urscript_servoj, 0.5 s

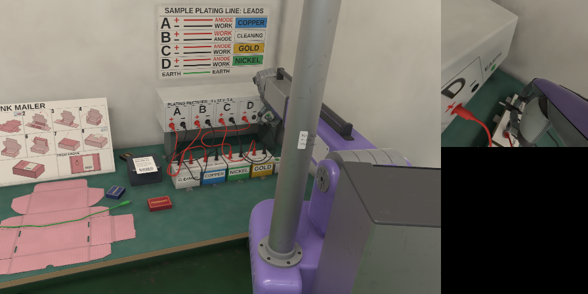R joints -12 89 197 -16 -78 89, 779 124 192, 7 38 -92, 33 -88 -34, 0, tips 17 37 105, 19 57 103, 7 32 70, -8 29 64, -17 31 56. Torso joints 669. Base. Camera -612 311 819, 88 -1 -47, 2 -100 5
servoj([-0.2076, 1.5619, 0.197, -0.2815, -1.3541, 1.5524])
rq_move(255)
set_thumb([0.017, 0.037, 0.105])
set_index([0.019, 0.057, 0.103])
set_middle([0.007, 0.032, 0.070])
set_ring([-0.008, 0.029, 0.064])
set_little([-0.017, 0.031, 0.056])
set_torso([0.669])
set_base([0.000, 0.000, 0.0000])

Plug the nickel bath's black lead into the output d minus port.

servoj([-0.2080, 1.5619, 0.196, -0.2821, -1.3519, 1.5531])
set_thumb([0.018, 0.047, 0.099])
set_index([0.021, 0.048, 0.098])
set_middle([0.007, 0.032, 0.069])
set_ring([-0.008, 0.029, 0.063])
set_little([-0.017, 0.031, 0.057])
set_base([0.000, 0.000, 0.0001])
